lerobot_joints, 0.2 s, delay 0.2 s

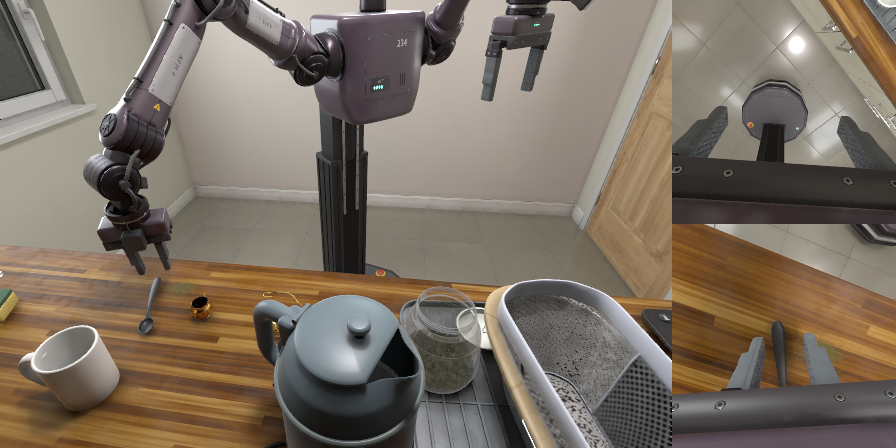R joints -31 129 -51 81 -9 45 -56, 252 -701 48, -10 3 -99, 29 96 0, 38. L joints 143 -9 -129 65 -74 66 155, 512 -30 338, 0 0 -100, 0 -100 0, 110. Torso joints 776. Camera 922 -678 495, -71 44 -54, 54 84 -3
{"right_j1.pos": -30.6, "right_j2.pos": 128.9, "right_j3.pos": -50.7, "right_j4.pos": 80.6, "right_j5.pos": -8.9, "right_j6.pos": 45.5, "right_j7.pos": -55.8, "right_grip.pos": 35, "left_j1.pos": 142.8, "left_j2.pos": -9.4, "left_j3.pos": -128.7, "left_j4.pos": 65.5, "left_j5.pos": -74.1, "left_j6.pos": 65.9, "left_j7.pos": 155.3, "left_grip.pos": 100, "t1.pos": 775.8}

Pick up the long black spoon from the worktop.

{"right_j1.pos": -32.7, "right_j2.pos": 126.7, "right_j3.pos": -49.4, "right_j4.pos": 78.8, "right_j5.pos": -8.7, "right_j6.pos": 44.9, "right_j7.pos": -56.1, "right_grip.pos": 29, "left_j1.pos": 142.8, "left_j2.pos": -9.5, "left_j3.pos": -128.7, "left_j4.pos": 65.4, "left_j5.pos": -74.1, "left_j6.pos": 65.9, "left_j7.pos": 155.3, "left_grip.pos": 100, "t1.pos": 775.8}
